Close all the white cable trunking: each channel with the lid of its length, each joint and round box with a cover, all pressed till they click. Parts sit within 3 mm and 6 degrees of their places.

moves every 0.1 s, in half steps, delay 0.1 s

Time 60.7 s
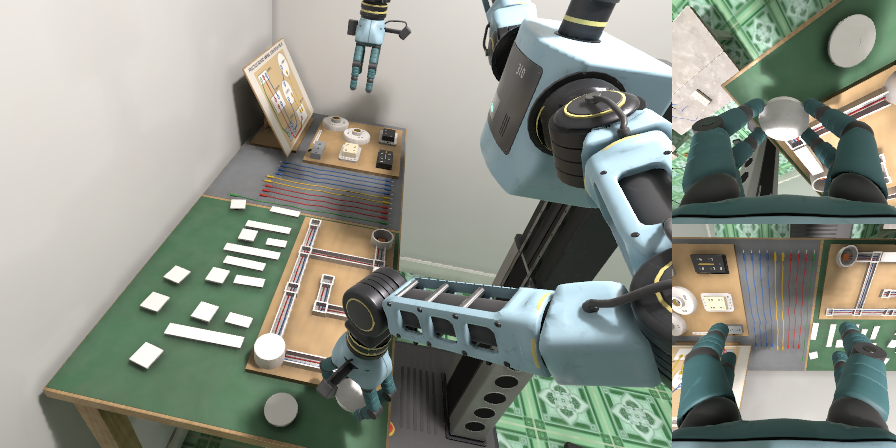C537 R529571495500600500483500401111t519434631i519566631m481566631r481434631e596500529 L525642332499600500428500569039t519527630i519472631m481472631r481527630e573544291

L534498607502512499500
L536500611502512499500e437532526
L537500610502512499500e431536533
L535498609500512500500
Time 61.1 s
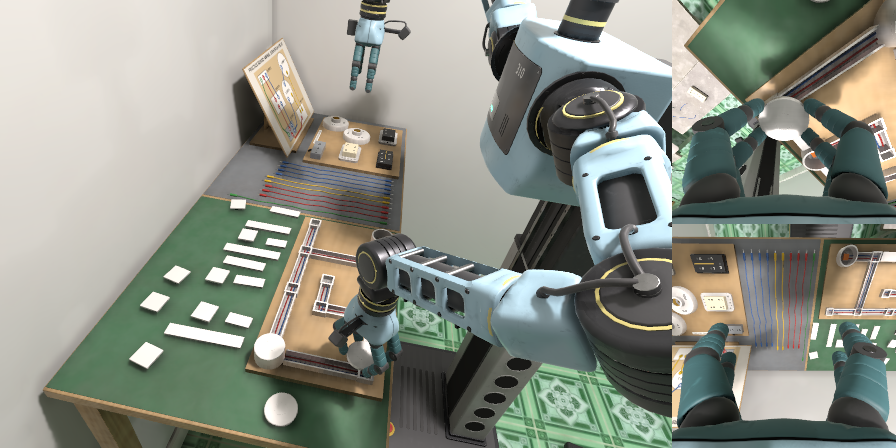C537 R529571495500600500483500401111t519434631i519566631m481566631r481434631e596500529 L531642350500600500433500574039t519527630i519472631m481472631r481527630e565549294

L535498606500512500500
L531502595500512500500
L528504580502512499500
L520508557502512499500
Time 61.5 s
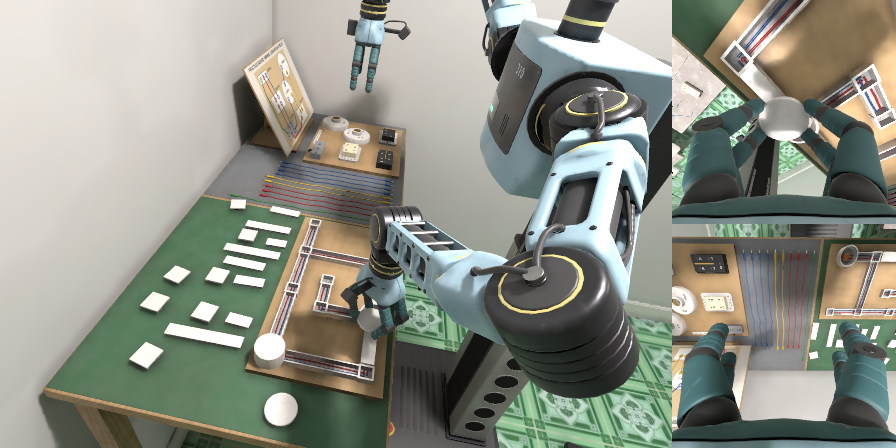C537 R529571495500600500483500401111t519434631i519566631m481566631r481434631e596500529 L536642369500600499438500579039t519527630i519472631m481472631r481527630e553556301

L514510538
L508508518
hold
hold
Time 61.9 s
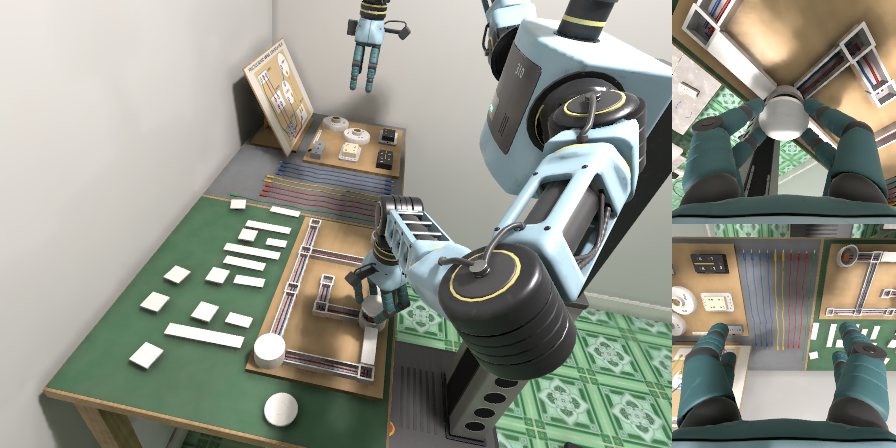C537 R529571495500600500483500401111t519434631i519566631m481566631r481434631e596500529 L539644377500600500443500582039t519527630i519472631m481472631r481527630e547561307

hold
L502500499
L503500501500502500500
L503502501
L503506501
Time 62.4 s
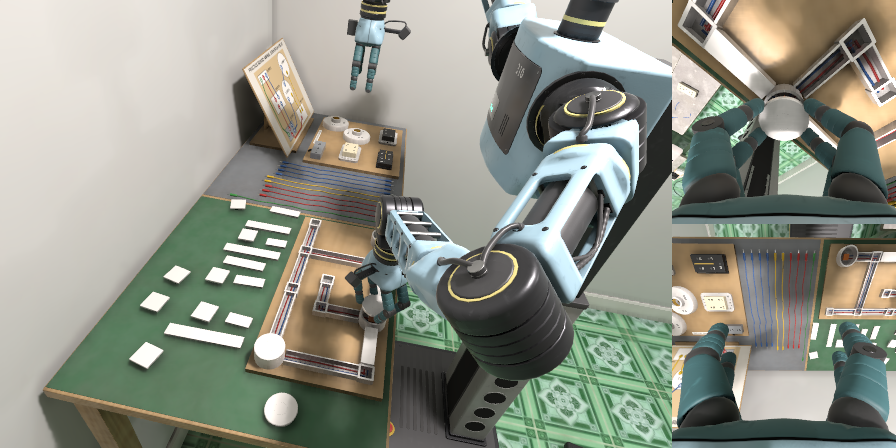C537 R529571495500600500483500401111t519434631i519566631m481566631r481434631e596500529 L539644377500600500443500582039t519527630i519472631m481472631r481527630e547561307

L502512499
L502516499
L502518499
L502518499
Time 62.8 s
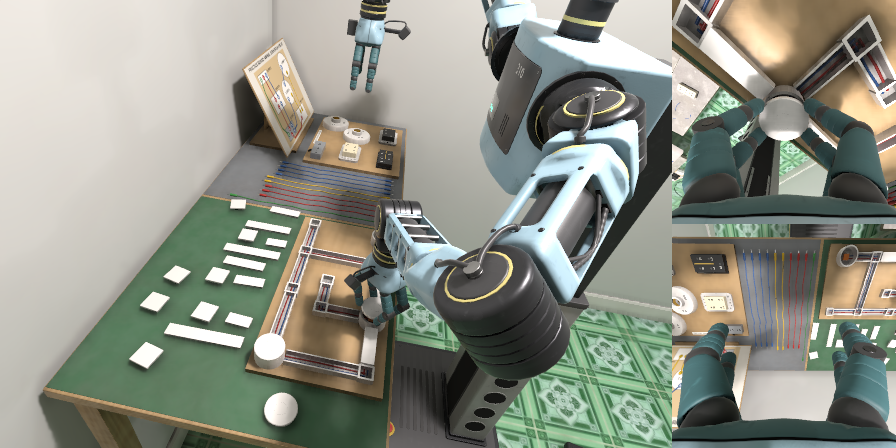C537 R529571495500600500483500401111t519434631i519566631m481566631r481434631e596500529 L539646377500600500443500582039t519527630i519472631m481472631r481527630e547562307

L502518499
L502516499
L503512501
hold
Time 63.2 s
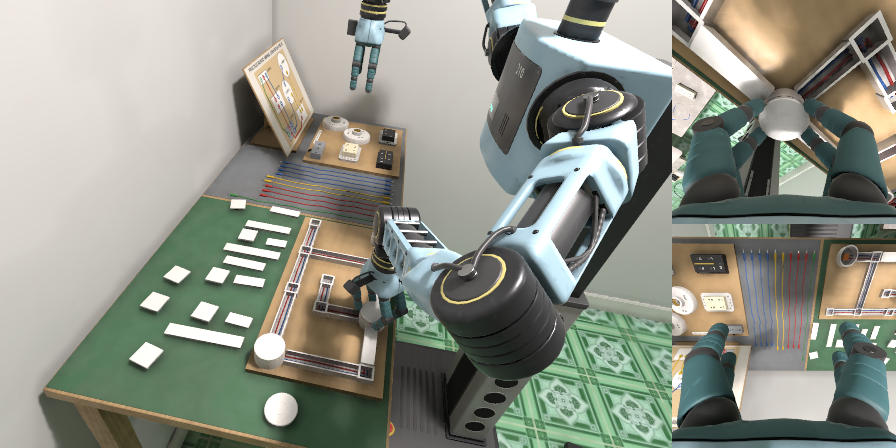C537 R529571495500600500483500401111t519434631i519566631m481566631r481434631e596500529 L539649377500600500443500582039t519527630i519472631m481472631r481527630e547563308

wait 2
Lt500496499i500507498m500508498r500493498
L502502499t500501500i500499500m500500501r500501500
Lt500502500i500498500m500498500r500502500
L502498499t500504500i500496500m500496500r500504500
L502484499t500504500i500496500m500496500r500504500
L502470499t499499501i500502501m500503500r500498501
L503470501t499493500i500510499m500511499r500490499
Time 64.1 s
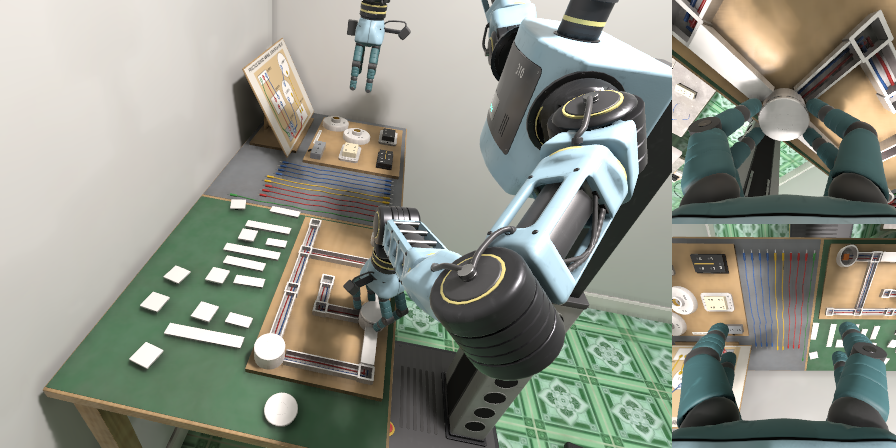C537 R529571495500600500483500401111t519434631i519566631m481566631r481434631e596500529 L539649377500600500443500582047t519531630i519468631m481469631r481531630e547563308

L503482501t499489499i500517497m500517497r500483497
Lt500492500i500508500m500508500r500493500
Lt500497501m500503501r500498501
Lt500497501i500501502m500501502r500499502
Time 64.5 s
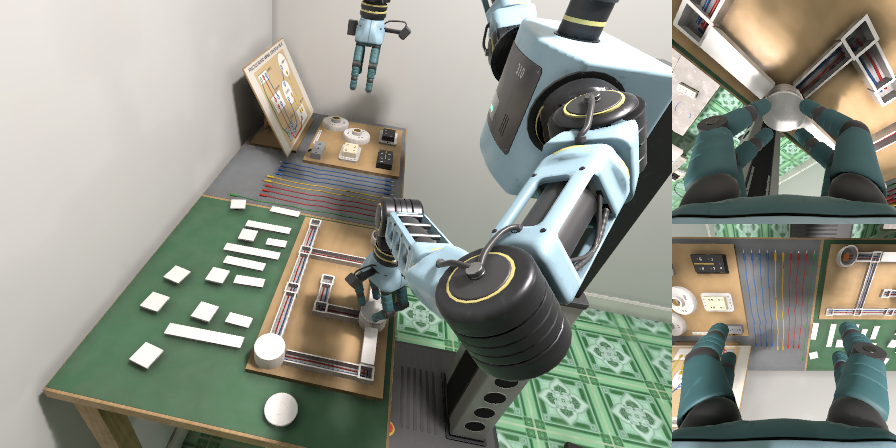C537 R529571495500600500483500401111t519434631i519566631m481566631r481434631e596500529 L539645378500600500443500582026t518522630i519480629m481481629r481519629e547562307

L502502499t500498501i500500501m500499501r500500501
L502502499t500496499i500506499m500506499r500494499
L502502499t500499500i500501500m500501500r500499500
L502502499t500496499i500507498m500507498r500494498
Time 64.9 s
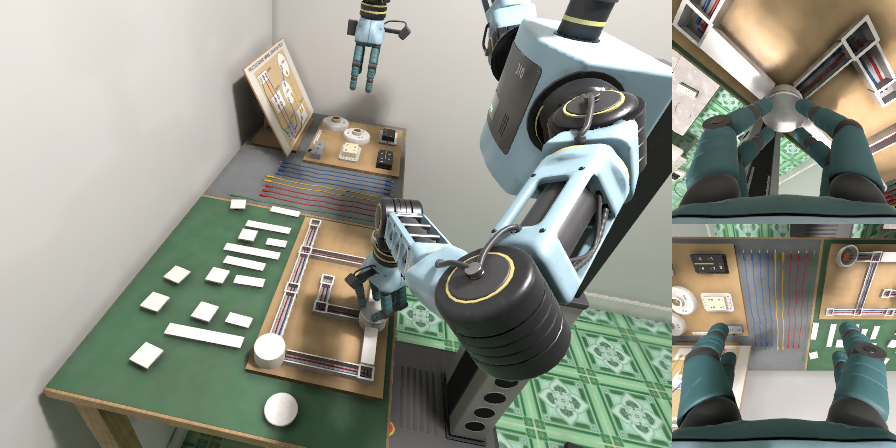C537 R529571495500600500483500401111t519434631i519566631m481566631r481434631e596500529 L539645377500600500443500582021t518519631i519482631m481482631r481518630e547562307

L502502499t500501500i500499500m500499500r500501500
L502504499t500500501r500501501
L502504499m500497501
L502510499i500499501
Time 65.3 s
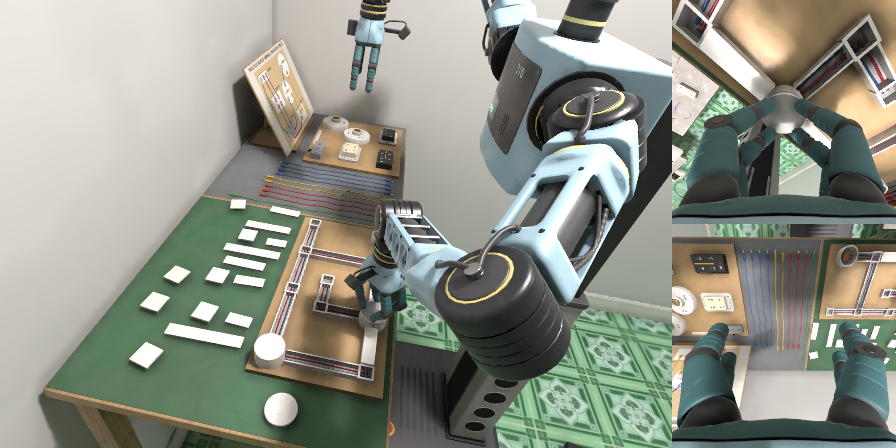C537 R529571495500600500483500401111t519434631i519566631m481566631r481434631e596500529 L539646377500600500443500582020t518519631i519483630m481483630r481517631e547562307

L502516499
L502522499t500500499e493504508
L502528499
L504528498
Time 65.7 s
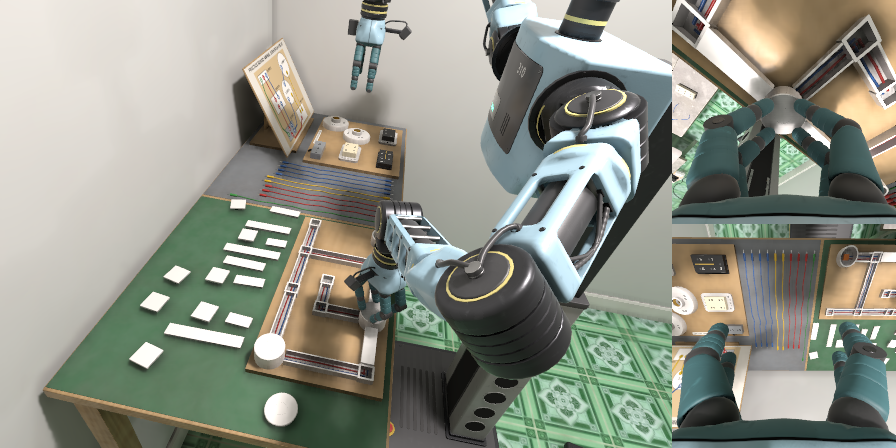C537 R530571495500600500483500401111t519434631i519566631m481566631r481434631e596500529 L539647378499600500443500582020t518518631i519482631m481482631r481517631e547562307

hold
Lt500500501r500501501
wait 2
L487502505500506500500t500509501i500492501m500492501r500510501
L467480511500514500500t500511501i500491501m500490501r500512501
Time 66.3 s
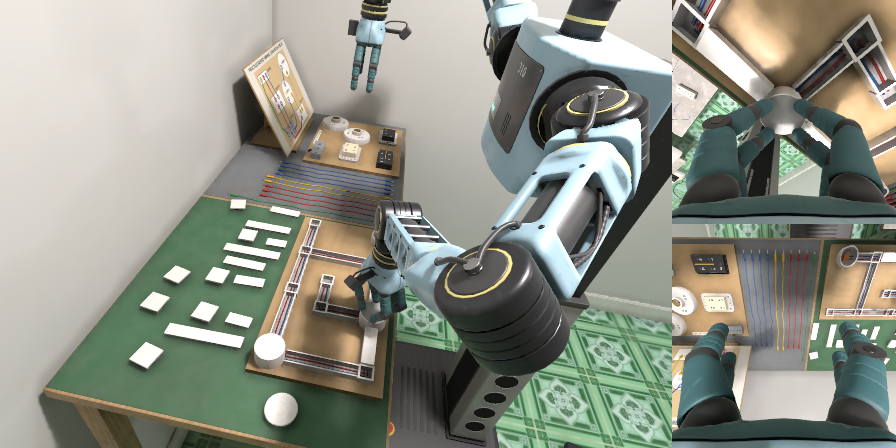C537 R530571495500600500483500401111t519434631i519566631m481566631r481434631e596500529 L539647378499600500443500582020t518517630i519481630m481482630r481517630e546562308

L433470523500522500500t500512501i500490501m500489501r500513501
L413468532500528500500t500503500i500496500m500495500r500504500
L396480539500532500500t500499500i500501500m500501500r500499500
L389490543500534500500t500497500r500497500
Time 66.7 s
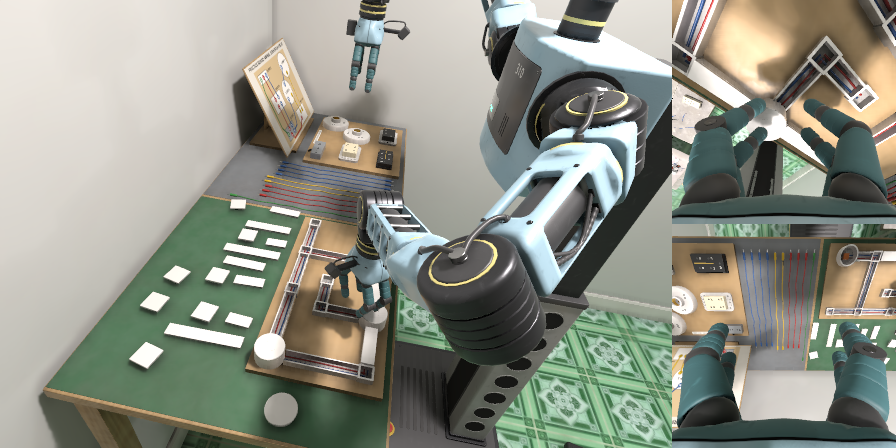C537 R529571495500600500483500401111t519434631i519566631m481566631r481434631e596500529 L529643381500600499453501588039t518528631i519473631m481472631r481528631e542561311

L383494544503534501500
L378496544503534501500e452496565
L378498544501534502500e452496574
L376498545501532502500
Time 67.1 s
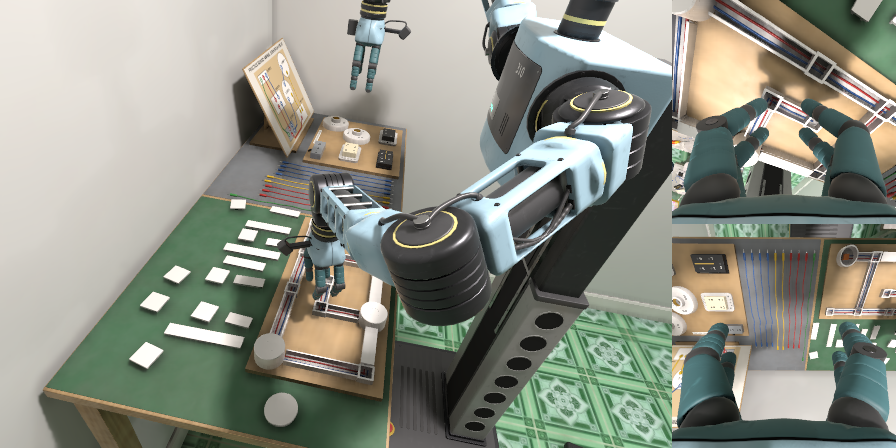C537 R529571495500600500483500401111t519434631i519566631m481566631r481434631e596500529 L508642388501600500472501596034t518525631i519475631m481475631r481526631e534561321

L378498544501532502500
L382498542502532504500
L393502538500534504500
L410508531500534504500
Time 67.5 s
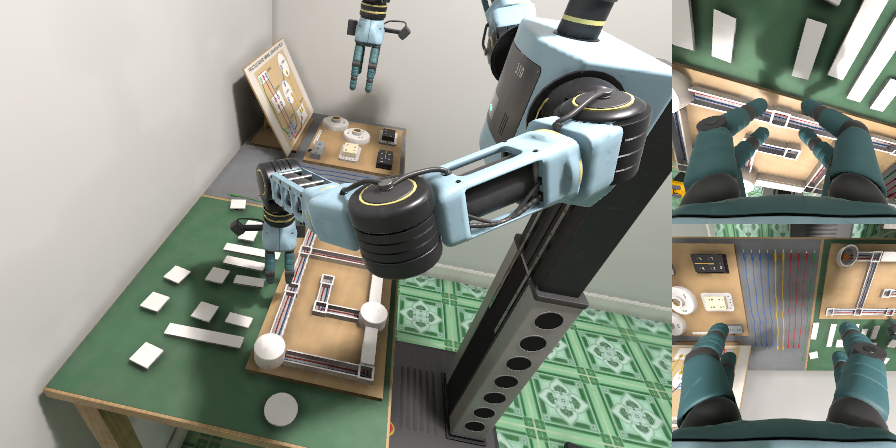C537 R529571495500600500483500401111t519434631i519566631m481566631r481434631e596500529 L486642396502600500492500600034t518525631i519475631m481475631r481525631e526561336

L435518522500528504500
L459524513500522504500
L481520506
hold
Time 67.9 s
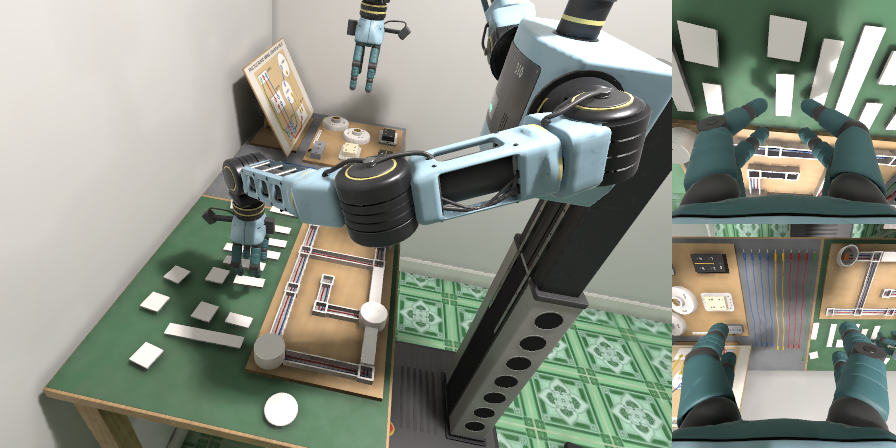C537 R529571495500600500483500401111t519434631i519566631m481566631r481434631e596500529 L473645401501600500510500599034t518525631i519475631m481475631r481525631e523563350

L501504497
L503502496500500500500
L503500496
hold
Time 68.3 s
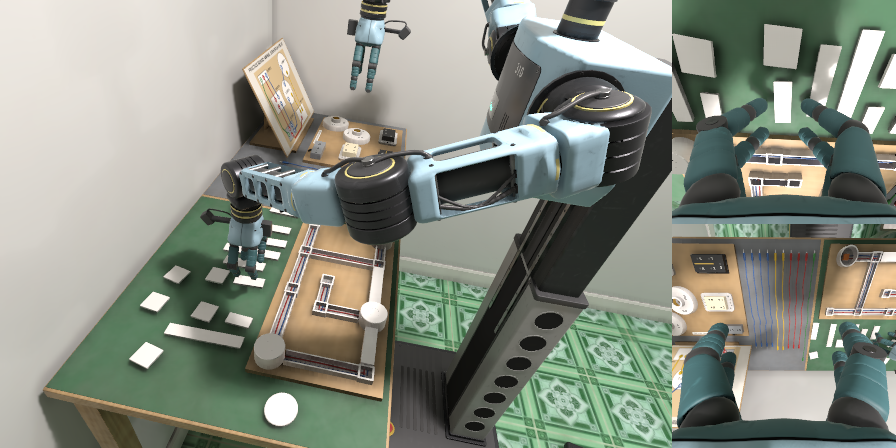C537 R529571495500600500483500401111t519434631i519566631m481566631r481434631e596500529 L472646401500600500512500599034t518525631i519475631m481475631r481525631e523564351

L502502499
L501522497
L503544496
L503552496
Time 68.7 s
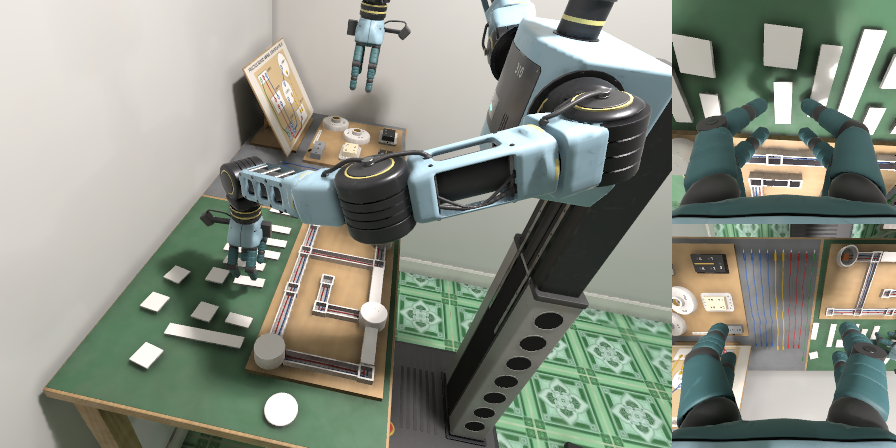C537 R529571495500600500483500401111t519434631i519566631m481566631r481434631e596500529 L472647401500600500512500599034t518525631i519475631m481475631r481525631e524564352

L504546498
L502534499
L502524499
L502514499
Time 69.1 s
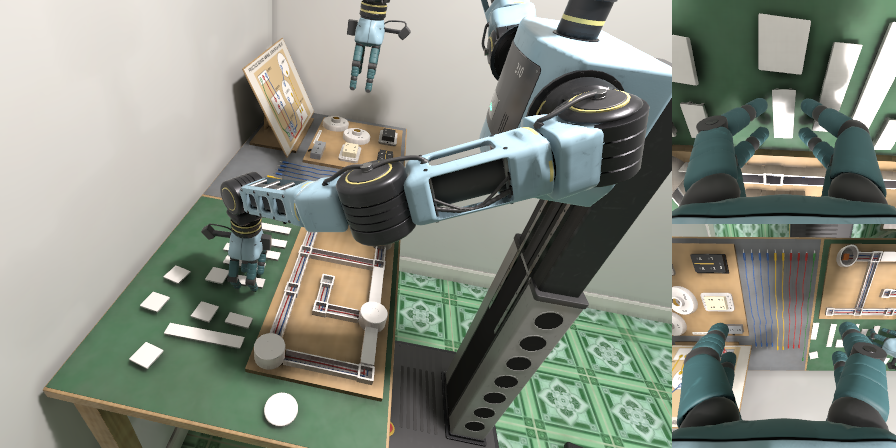C537 R529571495500600500483500401111t519434631i519566631m481566631r481434631e596500529 L472656401500600500512500599034t518525631i519475631m481475631r481525631e525568356

L502506499501500502500
hold
Lt500495500i500505500m500505500r500495500
hold
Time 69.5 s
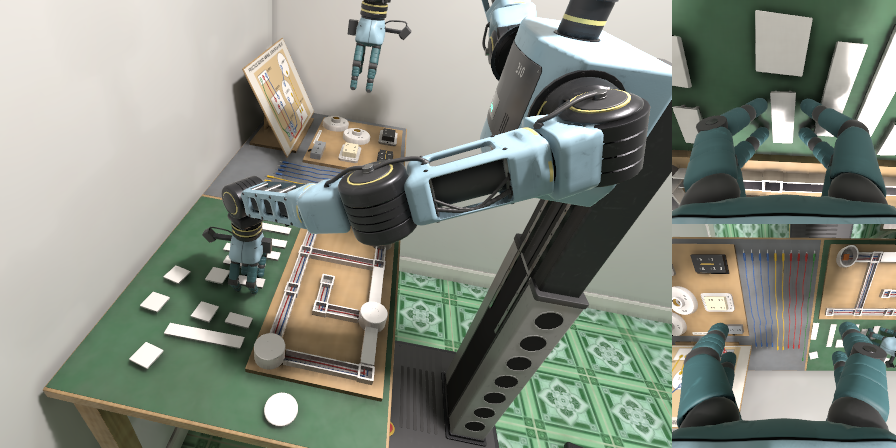C537 R530571495500600500483500401111t519434631i519566631m481566631r481434631e596500529 L472657401500600500512500599034t518525631i519475631m481475631r481525631e525569357

Lt500495500i500506500m500505500r500495500
Lt500495500i500506500m500505500r500495500
Lt500495500i500506500m500505500r500495500
Lm500505500r500495500
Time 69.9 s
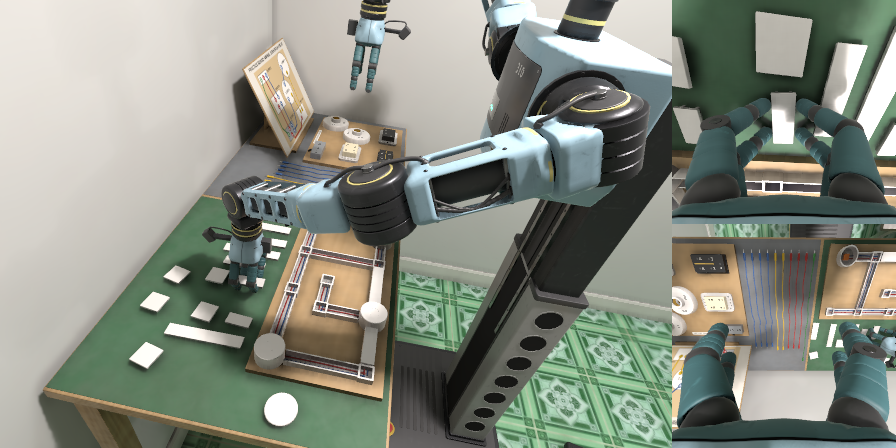C537 R529571495500600500483500401111t519434631i519566631m481566631r481434631e596500529 L472657401500600500512500599024t518520631i519479631m481479631r481520631e525569357

Lt500492496i500514494m500513495r500487495
Lt500484492i500527487m500526488r500475488
L504500498t500482491i500530485m500529485r500472486
L504488498i500528486m500528486
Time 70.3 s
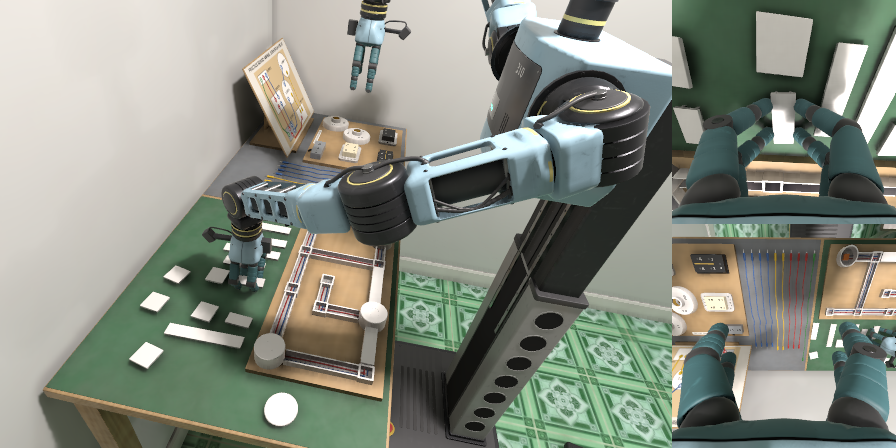C537 R529571495500600500483500401111t519434631i519566631m481566631r481434631e596500529 L472657401500600500512500599019t518517630i519482631m481482631r481518631e525569357

L504470498t500480491i500531483m500531483r500470484
L507444496i500532482m500532482r500469483
L515426494i500533482
L532428487
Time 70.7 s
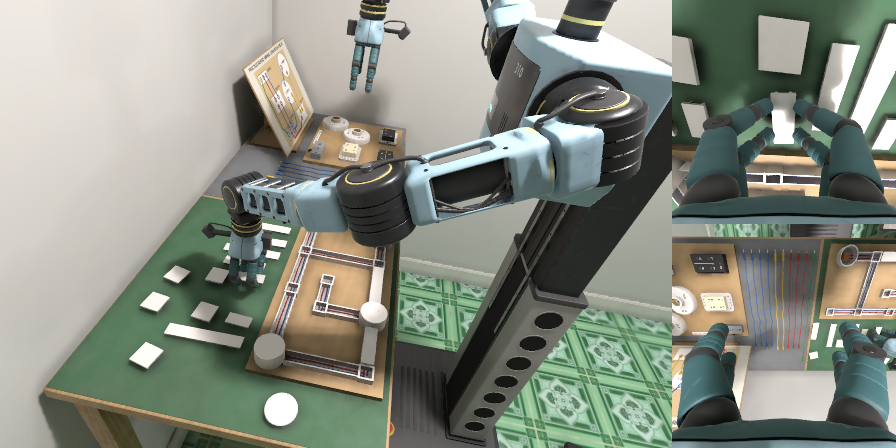C537 R529571495500600500483500401111t519434631i519566631m481566631r481434631e596500529 L472653401499600500512500599018t518517630i519482631m481482631r481517630e524567354

L547440478500502500500
L569464469
L586484462501504497500
L599496457
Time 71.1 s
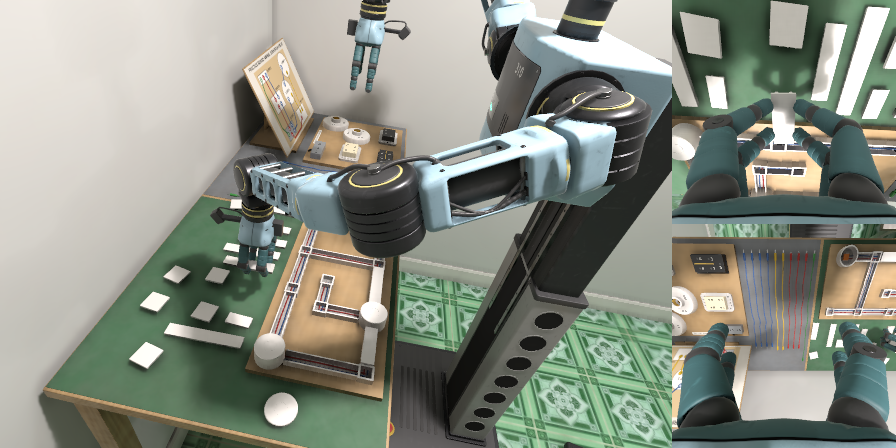C537 R529571495500600500483500401111t519434631i519566631m481566631r481434631e596500529 L479643398498600500513500599018t518517630i519482631m481482631r481517630e524561341

L606498456
L609500454499502498500
L610500455499504498500
L610502455
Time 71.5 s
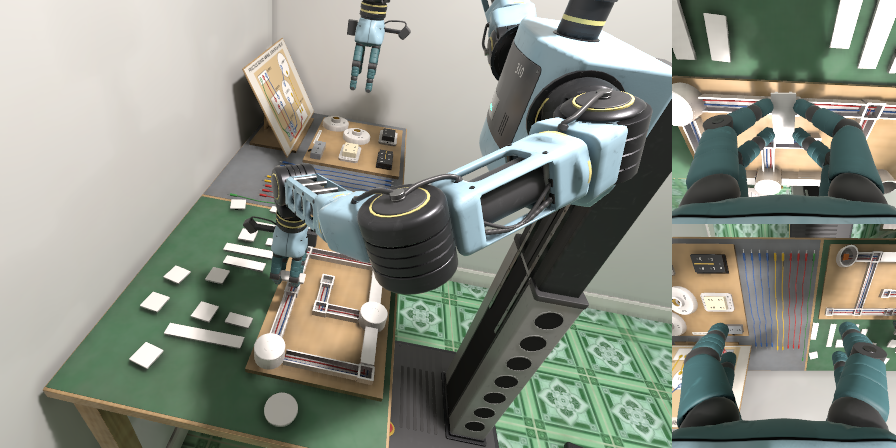C537 R529571495500600500483500401111t519434631i519566631m481566631r481434631e596500529 L496642391498600500515500599018t518517630i519482631m481482631r481517630e530560327

L607502455
L596504459498502496500
L584508465498504496500e527492462
L562516475
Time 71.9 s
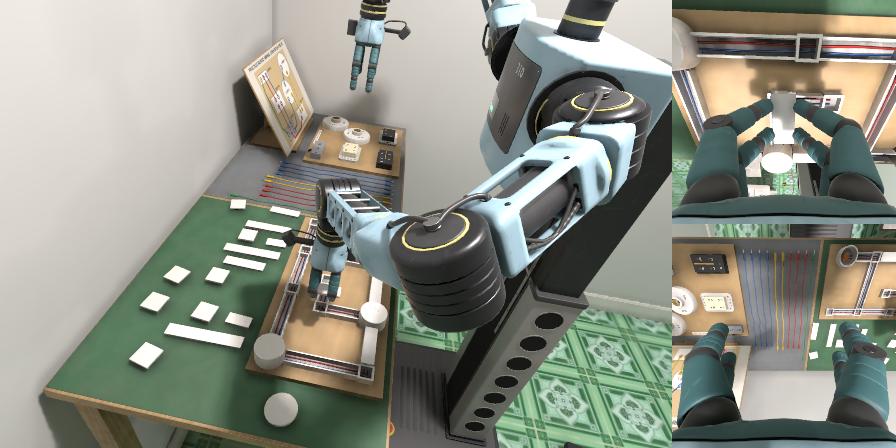C537 R529571495500600500483500401111t519434631i519566631m481566631r481434631e596500529 L515642383499600500516500599018t518517630i519482631m481482631r481517630e537559316

L541520484
L522516490
hold
hold
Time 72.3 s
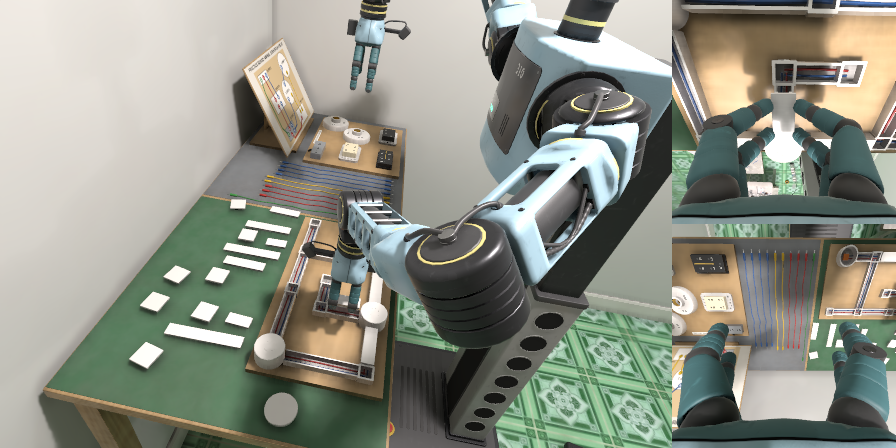C537 R529571495500600500483500401111t519434631i519566631m481566631r481434631e596500529 L523645380500600500518500598018t518517630i519482631m481482631r481517630e540559312

hold
hold
hold
L498508501
L496518502500502500500
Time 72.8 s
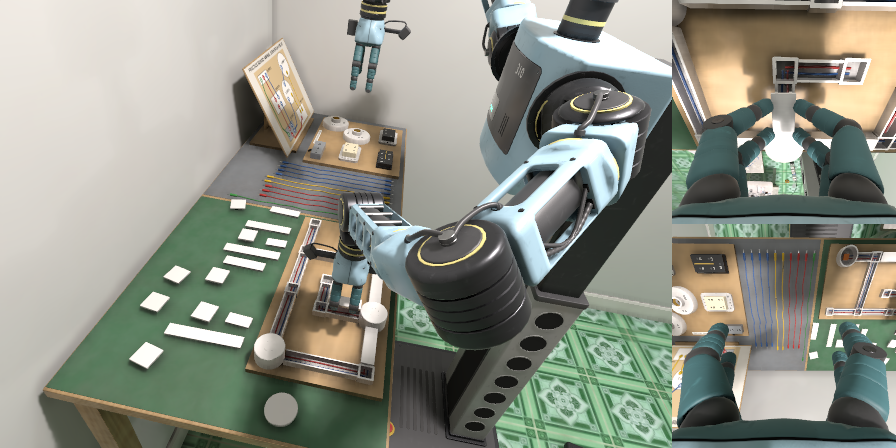C537 R529571495500600500483500401111t519434631i519566631m481566631r481434631e596500529 L523645380500600500518500598018t518517630i519482631m481482631r481517630e540559312

L499526503
L501526502
L502522499
L502518499
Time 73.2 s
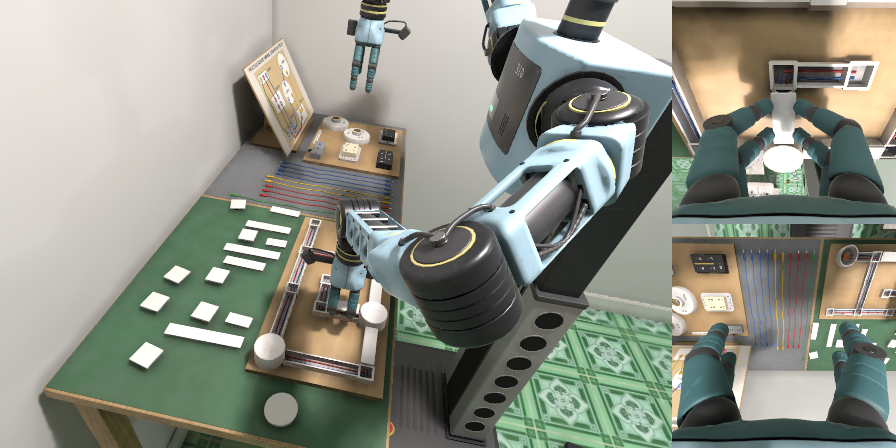C537 R529571495500600500483500401111t519434631i519566631m481566631r481434631e596500529 L523650380500600499519500598018t518517630i519482631m481482631r481517630e539561314

L502516499
L502514499501500502500
L500510500m500532482r500468482
hold
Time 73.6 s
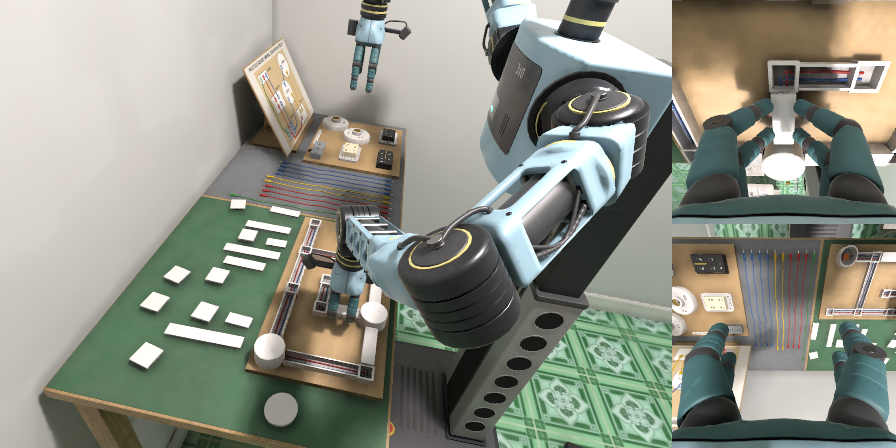C537 R529571495500600500483500401111t519434631i519566631m481566631r481434631e596500529 L523652380500600500519500598018t518517630i519482631m481483630r481517630e539562315

hold
L500512500
L500520500
L500522500
L500524500t500479490i500533481
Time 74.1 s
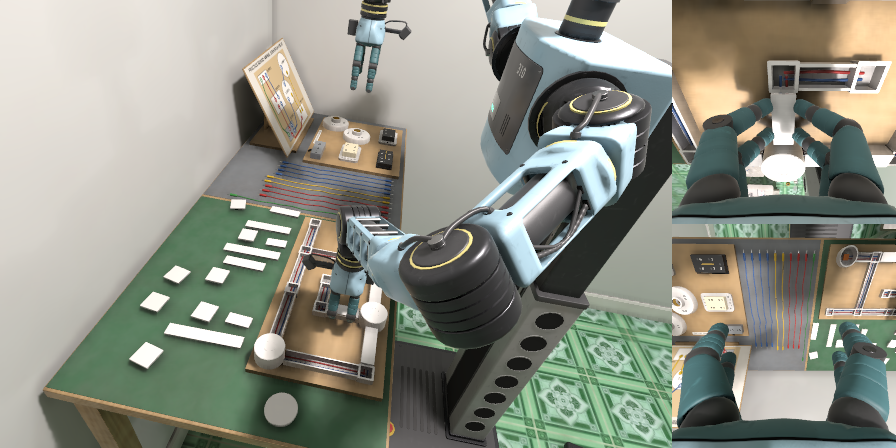C537 R530571495500600500483500401111t519434631i519566631m481566631r481434631e596500529 L523653380500600500519500598018t518516630i519482631m481482630r481517630e539562315

Lt500478490i500534481m500534481r500468482
L499520498t500478489i500536479m500535480r500467480
L499506498t500477488i500537478m500536478r500466479
L499492498m500537478r500465479
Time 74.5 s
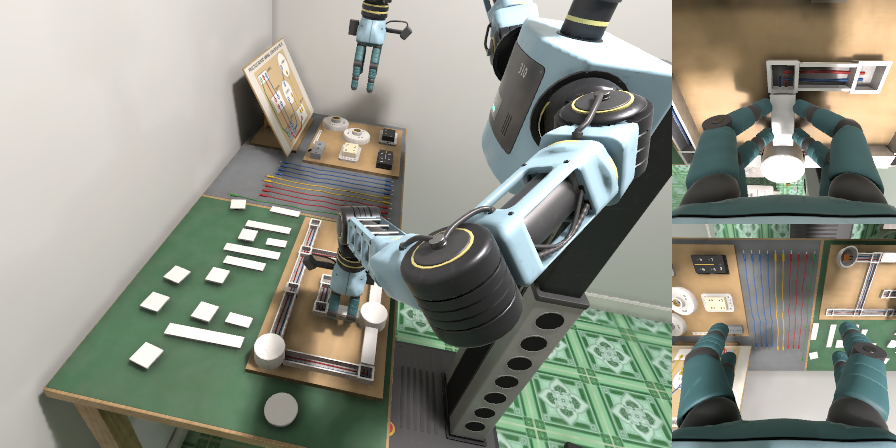C537 R530571495500600500483500401111t519434631i519566631m481566631r481434631e596500529 L523653380499600500519501598018t518516629i519482630m481482630r481516630e539562315

L499488498i500538477r500465478
hold
hold
hold
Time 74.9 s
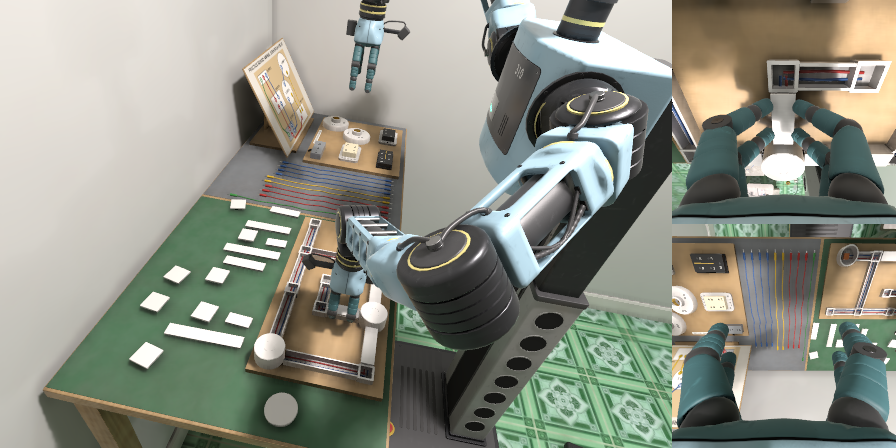C537 R529571495500600500483500401111t519434631i519566631m481566631r481434631e596500529 L523653380500600500519500598018t518516629i519482630m481482630r481516630e539562314

hold
L498494501t501482492i500530485m500529485r500472485
L498496501t500494497i500511496m500511496r500490496
Lt500501500i500499500m500499500r500501500
L498492501t500503500i500497500m500497500r500503500
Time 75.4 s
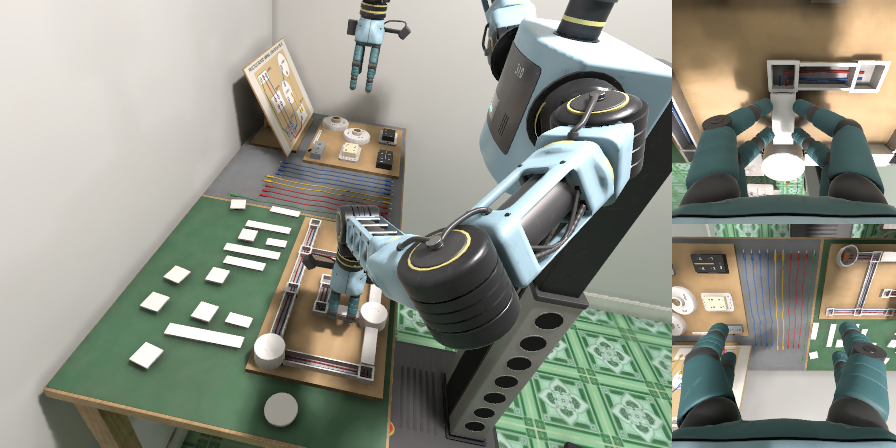C537 R529571495500600500483500401111t519434631i519566631m481566631r481434631e596500529 L523653380500600500519500598019t518517629i519481631m481482630r481517630e539562315

L497476499t500503500i500496500m500496500r500503500
L495460498t500500499i500500499m500500499r500500499
L485452497t500501500i500499500m500499500r500502500
L465452494500502500500t500502501
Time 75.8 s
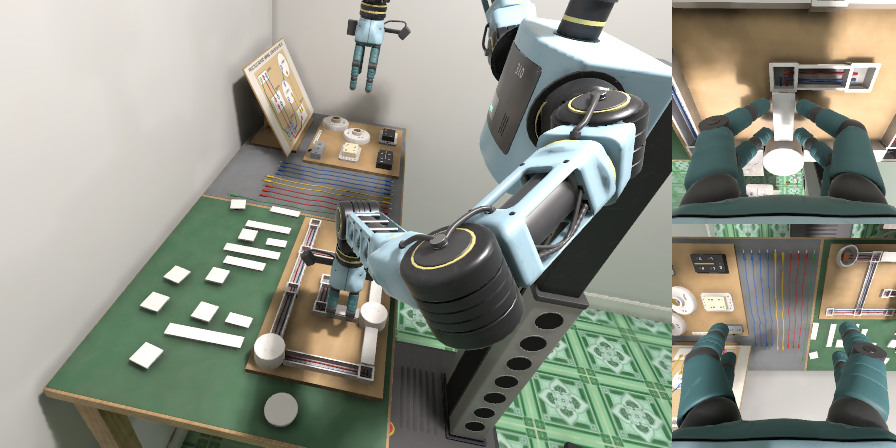C537 R529571495500600500483500401111t519434631i519566631m481566631r481434631e596500529 L522649380500600500519500598025t518520629i519478630m481478630r481520630e540561314

L439464493t500503502i500498501m500498501r500503501
L417478491500504500500
L401490490t500502501r500502501
L393496488500504500500
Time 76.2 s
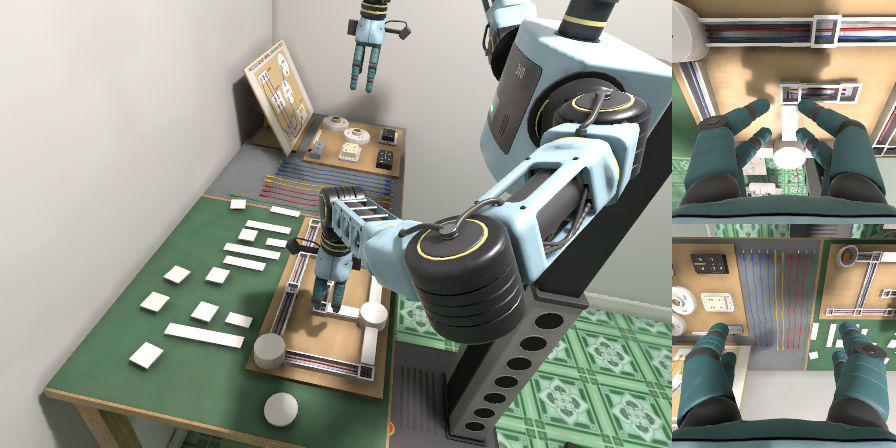C537 R529571495500600500483500401111t519434631i519566631m481566631r481434631e596500529 L513642379500600500520500598029t518522631i519477631m481478631r481522631e539558313

L390498487m500499500e471494534
L392498486
L390498487501502502500
L393498488
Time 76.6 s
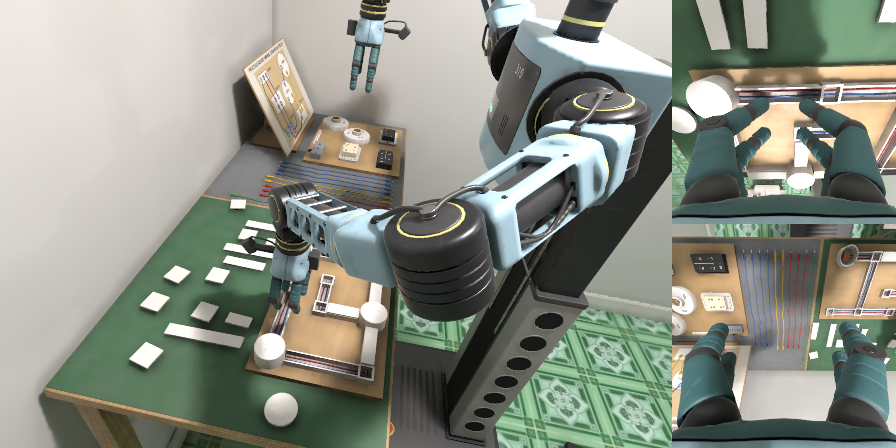C537 R529571495500600500483500401111t519434631i519566631m481566631r481434631e596500529 L494642377501600500521500598030t518523631i519477631m481477631r481523631e534557319

L405502488499504503500
L419508490
L443518492
L463524495
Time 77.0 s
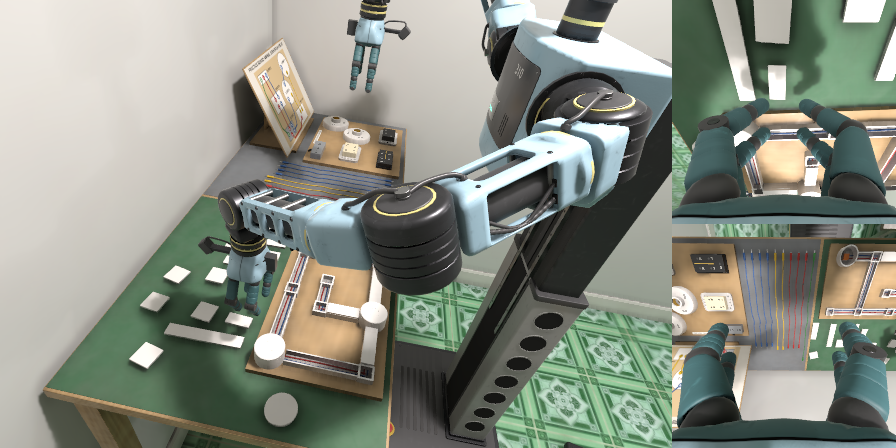C537 R529571495500600500483500401111t519434631i519566631m481566631r481434631e596500529 L476643375501600500523500597030t518523631i519477631m481476631r481523631e529558328

L482520496
hold
L502502499501502502500
hold
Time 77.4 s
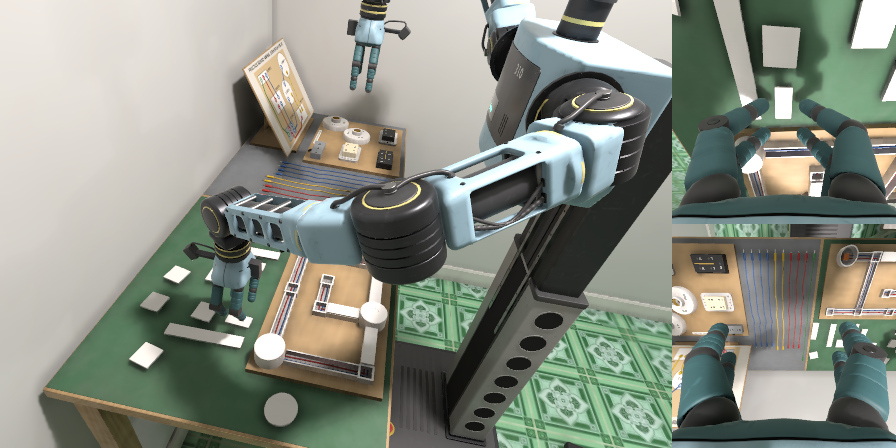C537 R529571495500600500483500401111t519434631i519566631m481566631r481434631e597500529 L471646374500600500523500597030t518523631i519477631m481476631r481523631e527560332

hold
L502524499
L504546498
L504556498
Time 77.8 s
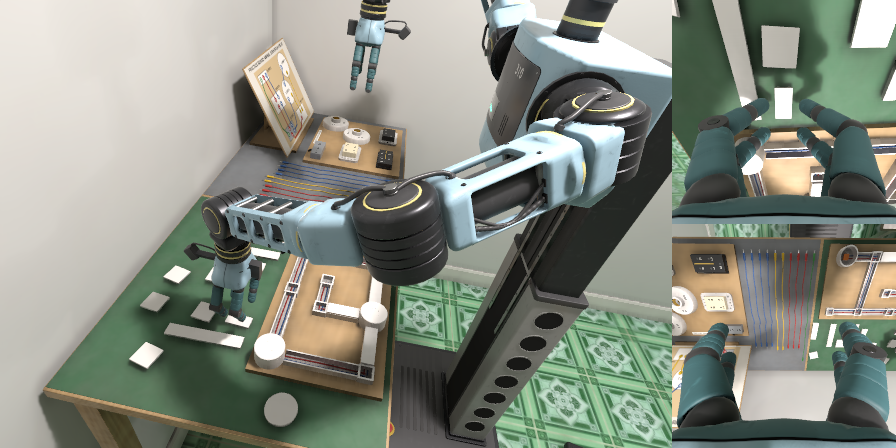C537 R529571495500600500483500401111t519434631i519566631m481566631r481434631e596500529 L471647374500600500524500597030t518523631i519477631m481476631r481523631e527561332

L503548501
L502534499
L502524499
hold
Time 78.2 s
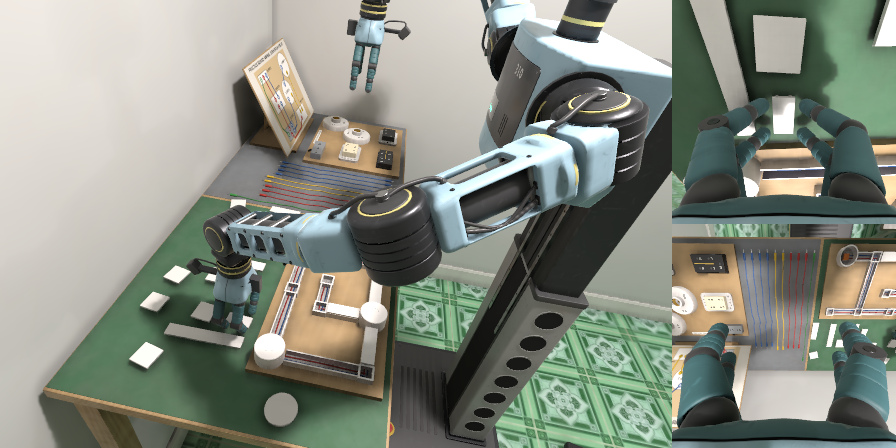C537 R529571495500600500483500401111t519434631i519566631m481566631r481434631e596500529 L471656374500600500524500597030t518523631i519477631m481476631r481523631e527565336

hold
hold
Lt500495500i500505500m500505500r500495500
hold
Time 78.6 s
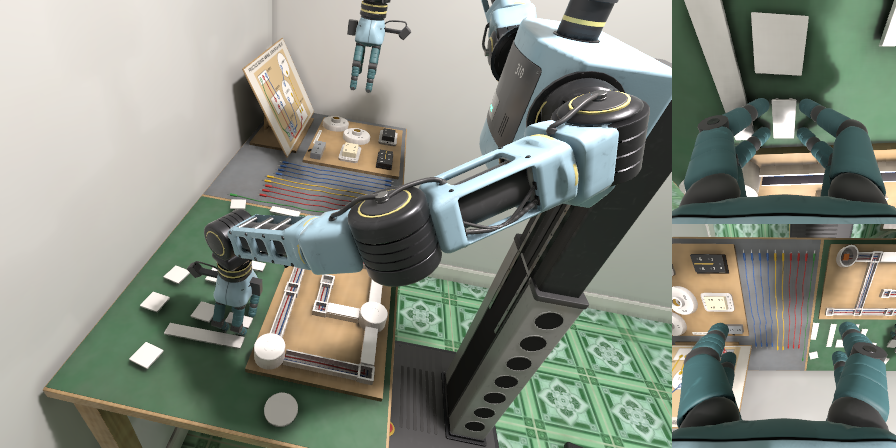C537 R529571495500600500483500401111t519434631i519566631m481566631r481434631e596500529 L471657374500600500524500597030t518523631i519477631m481476631r481523631e528566337

Lt500495500r500495500
Lt500495500i500505500m500505500r500495500
Lt500495498i500508497m500508497r500492497
Lt500485494i500523490m500522491r500477490
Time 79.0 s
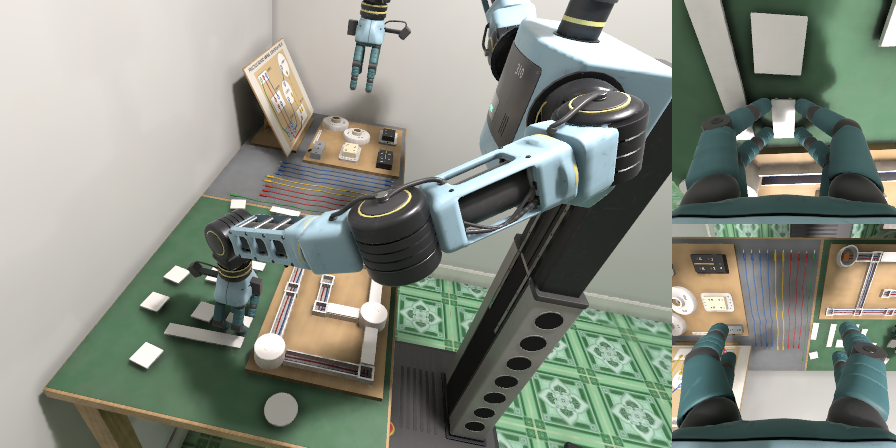C537 R529571495500600500483500401111t519434631i519566631m481566631r481434631e596500529 L471657374500600500524500597022t518518632i519480631m481481631r481519632e528566337

Lt500478489i500534481m500533482r500466481
L503488501t500480491i500531484m500530484r500469484
L503470501r500471484
L504444500500506500500
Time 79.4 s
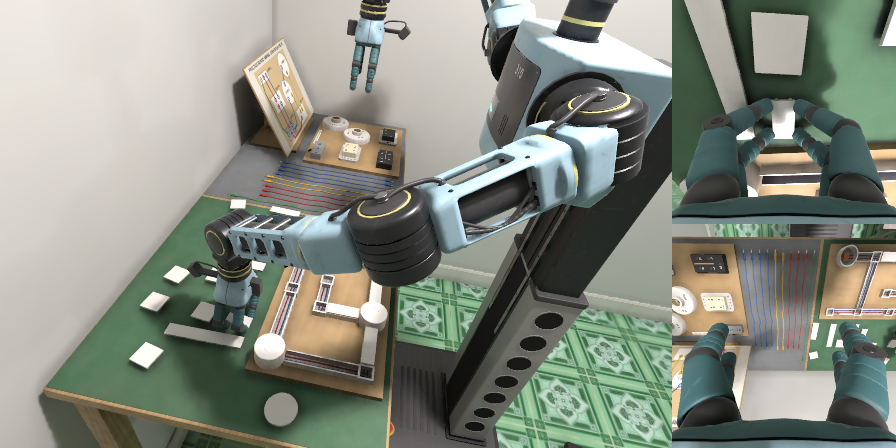C537 R529571495500600500483500401111t519434631i519566631m481566631r481434631e596500529 L471657374500600500524500597019t518516630i519482630m481482630r481517630e528566336

L509428500500514500500
L516428505500528500500
L525440509500538500500
L535464513500544500500
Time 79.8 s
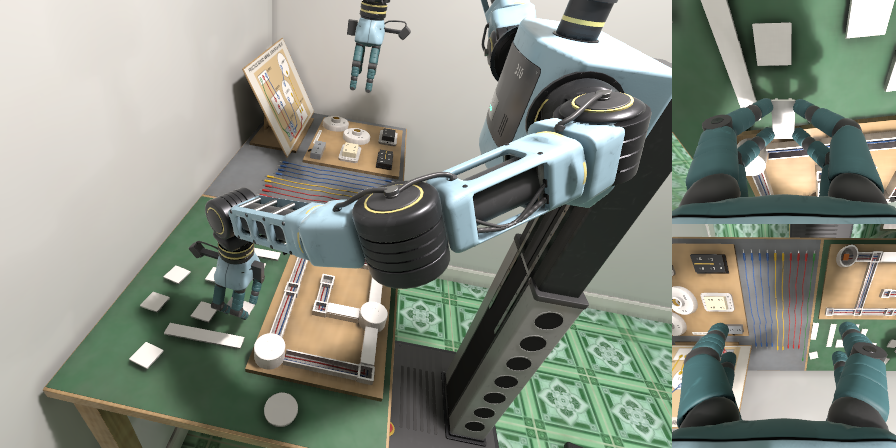C537 R529571495500600500483500401111t519434631i519566631m481566631r481434631e596500529 L473645375499600500534500594019t518516630i519482630m481482630r481517630e528561331

L541482516500544500500
L548494517499544498500
L550498520499544498500
L552498519499544498500
